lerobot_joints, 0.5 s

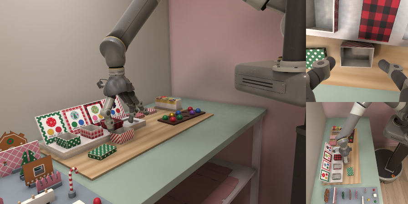R joints -47 47 12 94 -26 48 108, 388 491 85, 0 0 -100, 58 -82 0, 85, tips 0 -55 176, 30 121 160, 0 53 178, -30 119 162. Torso joints 793. Base. Camera -497 637 371, 93 -29 -24, -31 -95 -5
{"j1.pos": -47.1, "j2.pos": 47.0, "j3.pos": 12.5, "j4.pos": 93.6, "j5.pos": -26.4, "j6.pos": 47.7, "j7.pos": 108.4, "grip.pos": 56, "thumb_x.pos": 0.0, "thumb_y.pos": -54.9, "thumb_z.pos": 175.8, "index_x.pos": 30.3, "index_y.pos": 121.0, "index_z.pos": 160.4, "middle_x.pos": 0.0, "middle_y.pos": 53.1, "middle_z.pos": 178.2, "ring_x.pos": -30.3, "ring_y.pos": 119.3, "ring_z.pos": 161.7, "t1.pos": 792.6, "forward.pos": 0.0, "left.pos": 0.0, "turn_left.pos": 0.0}

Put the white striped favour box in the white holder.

{"j1.pos": -47.1, "j2.pos": 47.6, "j3.pos": 12.4, "j4.pos": 93.6, "j5.pos": -26.3, "j6.pos": 47.2, "j7.pos": 108.6, "grip.pos": 56, "thumb_x.pos": 0.0, "thumb_y.pos": -55.5, "thumb_z.pos": 175.8, "index_x.pos": 30.3, "index_y.pos": 124.5, "index_z.pos": 157.6, "middle_x.pos": 0.0, "middle_y.pos": 53.2, "middle_z.pos": 178.1, "ring_x.pos": -30.3, "ring_y.pos": 125.2, "ring_z.pos": 156.2, "t1.pos": 792.7, "forward.pos": 0.0, "left.pos": 0.0, "turn_left.pos": 0.0}
